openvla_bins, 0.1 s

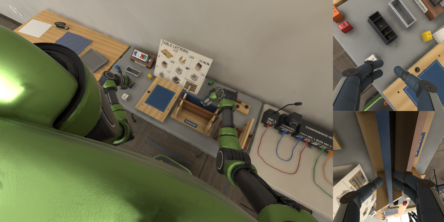R 257 -73 970, -42 25 87, -46 77 -44, 21, tips 0 -20 146, 12 18 147, -12 18 147. L -277 -182 1025, -6 6 100, 95 -29 7, 21, tips 0 20 145, 12 -18 147, -12 -18 147. Base. Camera 1765, 0 -41 -91

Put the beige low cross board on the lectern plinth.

137 131 113 126 135 139 42 128 128 128 128 128 128 128 128 128 128 128 128 128 128 128 43 128 128 128 128 128 128 128 128 128 128 128 128
